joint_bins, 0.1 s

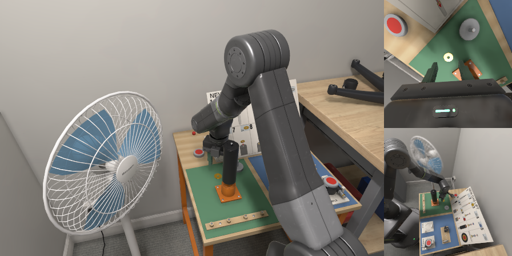R joints 36 46 89 0 46 51, 424 -343 63, 0 0 -100, -100 -5 0, 52. Torso joints 381. Base. Camera 167 347 765, 38 -72 -58, -89 -45 -3

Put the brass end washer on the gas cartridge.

128 131 128 128 125 128 120 128 128 128 128
